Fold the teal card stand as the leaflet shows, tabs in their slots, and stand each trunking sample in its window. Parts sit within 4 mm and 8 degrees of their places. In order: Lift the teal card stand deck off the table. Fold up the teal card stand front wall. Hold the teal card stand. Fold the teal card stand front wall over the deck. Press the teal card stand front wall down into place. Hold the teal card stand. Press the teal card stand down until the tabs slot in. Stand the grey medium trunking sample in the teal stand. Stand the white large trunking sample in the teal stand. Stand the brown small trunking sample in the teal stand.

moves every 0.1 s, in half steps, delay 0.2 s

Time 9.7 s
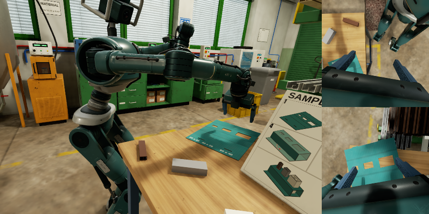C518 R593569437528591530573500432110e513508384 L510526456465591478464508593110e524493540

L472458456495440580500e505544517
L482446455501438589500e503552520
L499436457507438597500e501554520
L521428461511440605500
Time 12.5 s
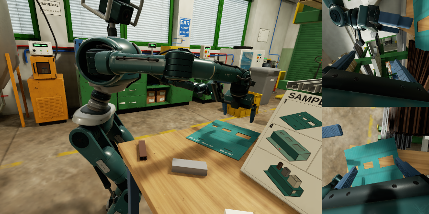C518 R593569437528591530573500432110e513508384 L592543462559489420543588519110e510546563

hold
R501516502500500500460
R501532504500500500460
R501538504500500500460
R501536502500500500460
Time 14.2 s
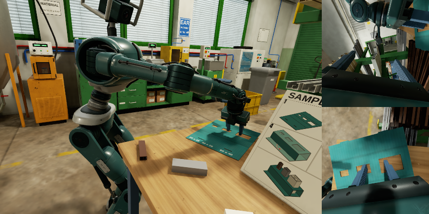C518 R593589438528591530574500433042e514518388 L592543462559489420543588519110e510546563

R495506505501500502467
R497506505
hold
hold
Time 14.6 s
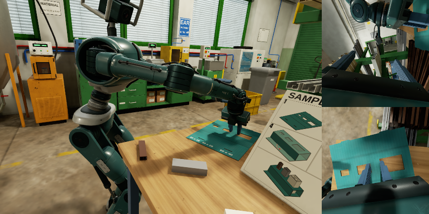C518 R593589439528591530574499432027e514518388 L592543462559489420543588519110e510546563

L500500500
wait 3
R504482491509508494500 L500510500500500500460
R511460480515518488500 L501520502500500500460
R515446471518522483500 L500524500500500500460
R513448470518522481500 L501522502500500500460
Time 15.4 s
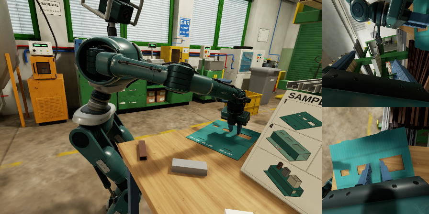C518 R594587437533589532571500429027e512517383 L592545462559489420543588519101e510547562

R510450468517522479500 L501522502500500500460
R506454467515522479500 L499522502500500500460e493514498
R501456467513522480500e467476455 L499522502500500500462e493516496
R497456466513522480500e466476457 L501522502e497508497
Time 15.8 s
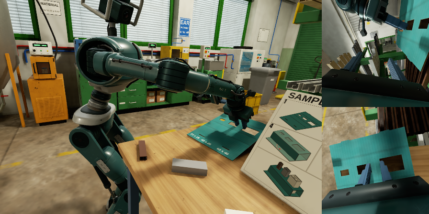C518 R596575431551578536558500418027e505513372 L592550462559489420543588519065e509548562

R493456465513520480500 L501520502
R491460467511520480500 L501520502
R495474481507512488500 L500514500
hold
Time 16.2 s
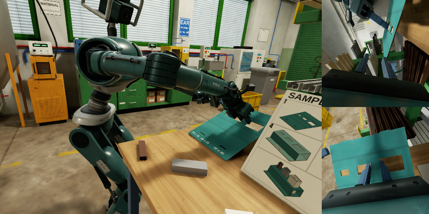C518 R595565423568565533544500410026e498510362 L591554463559489420543588519032e509550561

hold
hold
L507500481
L517500464
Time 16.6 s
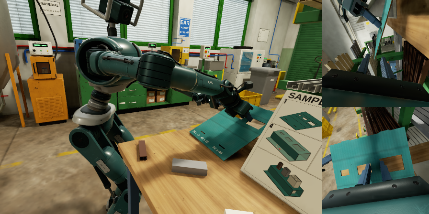C518 R595563422572562532541500409026e497510362 L592556463559489420543588519032e509550561

L521500455
L520500459498502501500
L512502476
L504500493500500500500
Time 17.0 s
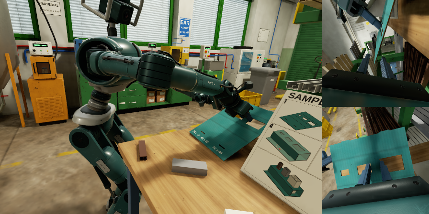C518 R595563422572562532541500409026e497510362 L595556455558489420543588519032e513549552

hold
L500500500500500500468
hold
hold
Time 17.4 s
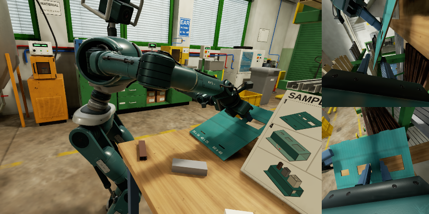C518 R595563422572562532541500409026e497510362 L596556453558488419543588518032e513549551

hold
hold
hold
L499498498
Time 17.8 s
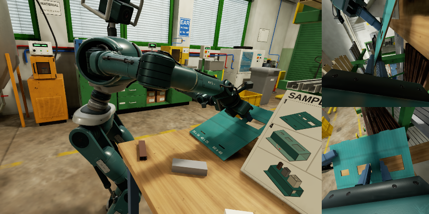C518 R595563422572562532541500409027e497510362 L596556453558488419543588518003e514549551

hold
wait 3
L498498499
hold
hold
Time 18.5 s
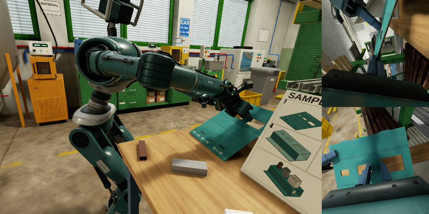C518 R595563421572562532541500409026e497510362 L596556453558489419543588519002e513549551

hold
R498498499500502500512
R489492497
R462488489499500502500
R434490478497500505500
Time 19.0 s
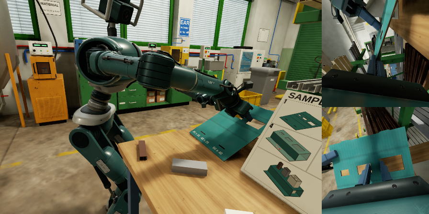C518 R594563421572562532540500408035e496510361 L596555453558488419543588518002e514549551

R412510474497500505500
R404530474498500507500e436508455
R402544474498500507500e433510460
R405550476498500507500e435512466
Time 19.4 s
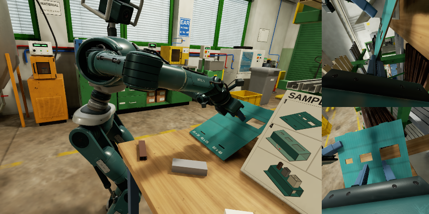C518 R579563417570564530540499408038e483510351 L596555453558488419543588518002e514549551

R409558479498500507500
R423564481498500507500
R451566486 L500500500501500498500
R478562494 L499498498503500495500
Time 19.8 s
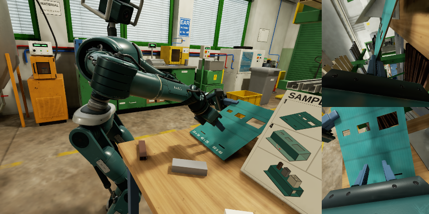C518 R558575412567568529540500408038e470514345 L596555453558488419543588518002e513549551

R492550500501500502500 L495496497507500486500
R498532501 L489494497512500474500
R498532501 L486496493515500469500
R498538499 L483500490516500467500
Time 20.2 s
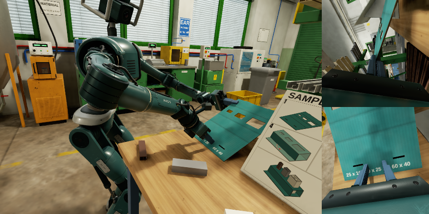C518 R554585411567568529540500408039e470518345 L595555453557486419551584521002e513549551

R498538499 L478502487516500467500
R497534497500502508500 L474504486516500467500
R495532497 L471502485516500467500
L469498484516500467500
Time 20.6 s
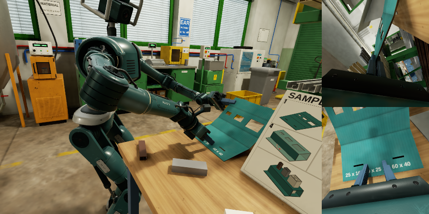C518 R554586411568567529540499408039e470519345 L591554451553481417570565530002e511553550

L466490482516500467500
L468484482515500465500
L469484484515500465500
L468486482516500467500
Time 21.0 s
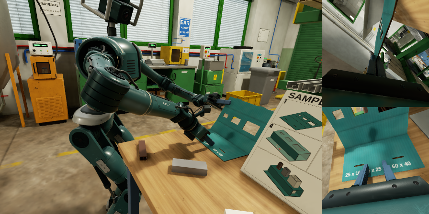C518 R554587411568567529540499408038e470519346 L583553448548477415584541536002e509556551

L468488482516500467500
L468490482518500466500
L469494484517500464500
L471498483516500467500
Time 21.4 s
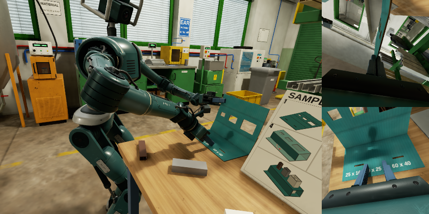C518 R554587411568567529540499408038e470519346 L576550445541475412591513539002e507557552

L471498483516500467500
L471498483517500464500
L473502484517500464500
L476504486517498464500
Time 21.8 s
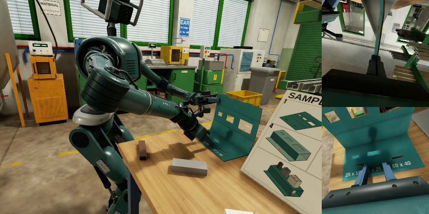C518 R554587411568568529540499408038e470519346 L568549442535475410591485539002e506558552

L477506485517498464500
L478508487518500466500
L480508487518500466500
L482508488517498464500
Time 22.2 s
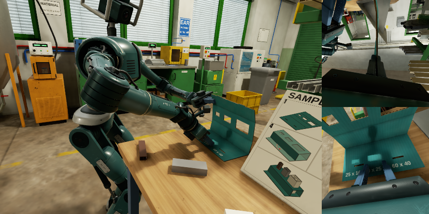C518 R554587411568568529540499408038e470519346 L562549439528477407583457536002e506559553

L482510488517498464500
L484512488517498464500
L485512490517498464500
L487514491517498464500
